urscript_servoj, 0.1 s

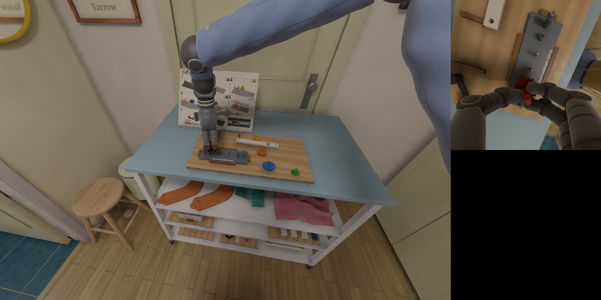R joints 121 0 -115 98 -64 30 -9, 665 178 71, -4 -5 -100, -96 -28 5, 1, tips 0 -15 158, 15 11 160, -15 7 158. Torso joints 562. Base. Camera 139 15 525, 74 14 -66, 19 -98 0
servoj([2.1194, -0.0066, -2.0019, 1.7181, -1.1149, 0.5251, -0.1522])
rq_move(253)
set_thumb([0.000, -0.015, 0.158])
set_index([0.015, 0.011, 0.160])
set_middle([-0.015, 0.007, 0.158])
set_torso([0.562])
set_base([0.000, 0.000, 0.0000])

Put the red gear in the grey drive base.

servoj([2.1117, -0.0087, -2.0041, 1.7188, -1.1120, 0.5163, -0.1494])
rq_move(255)
set_thumb([0.000, -0.012, 0.157])
set_index([0.015, 0.007, 0.158])
set_base([0.000, 0.000, 0.0001])
